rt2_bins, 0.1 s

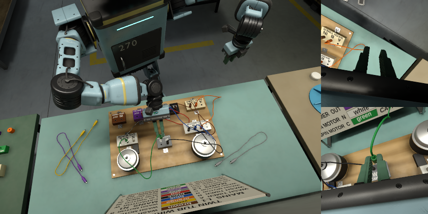R 525 -104 144, 71 -21 -68, -35 -93 -8, 12. L 380 341 234, -15 0 -99, 1 100 -1, 23. Base. Camera 795 -200 916, -44 18 -88, 46 89 -5

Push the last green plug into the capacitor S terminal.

0 127 134 122 125 129 131 255 128 128 128 128 128 128 202 128 128 128
